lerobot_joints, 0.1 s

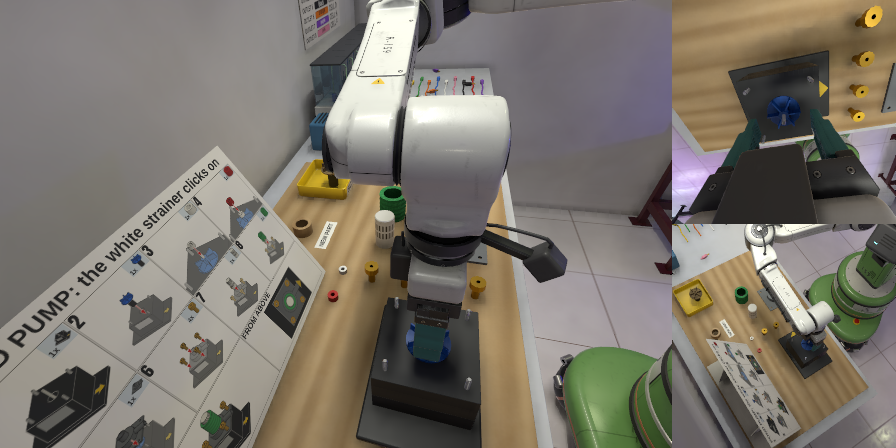R joints 25 87 -105 112 -98 77 -88, 665 197 144, 0 0 -100, -7 -100 0, 72. Torso joints 452. Base. Camera 691 446 494, 23 -74 -63, -97 -21 -10
{"j1.pos": 25.0, "j2.pos": 87.4, "j3.pos": -105.0, "j4.pos": 111.7, "j5.pos": -98.1, "j6.pos": 77.1, "j7.pos": -87.9, "grip.pos": 77, "t1.pos": 452.5, "forward.pos": 0.0, "left.pos": 0.0, "turn_left.pos": 0.0}

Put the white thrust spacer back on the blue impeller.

{"j1.pos": 28.0, "j2.pos": 89.3, "j3.pos": -103.7, "j4.pos": 111.6, "j5.pos": -95.9, "j6.pos": 77.6, "j7.pos": -91.6, "grip.pos": 34, "t1.pos": 452.4, "forward.pos": 0.0, "left.pos": 0.0, "turn_left.pos": 0.0}
